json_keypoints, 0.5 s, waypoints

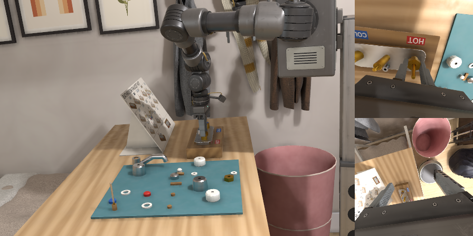R 380 -400 410, 0 0 -100, -97 -24 0, 110. L 450 54 90, 0 0 -100, -11 99 0, 30. Base. Camera -57 1492 575, 38 -89 -26, -92 -37 -10
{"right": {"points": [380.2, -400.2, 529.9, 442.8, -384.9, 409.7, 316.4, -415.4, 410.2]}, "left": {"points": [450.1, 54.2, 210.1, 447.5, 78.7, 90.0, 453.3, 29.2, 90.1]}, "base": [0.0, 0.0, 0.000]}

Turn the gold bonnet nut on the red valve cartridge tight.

{"right": {"points": [381.2, -399.8, 529.7, 443.7, -384.5, 409.3, 317.4, -415.0, 410.0]}, "left": {"points": [451.3, 55.3, 210.9, 448.7, 84.8, 90.9, 454.3, 25.2, 91.0]}, "base": [0.2, 0.0, 0.000]}
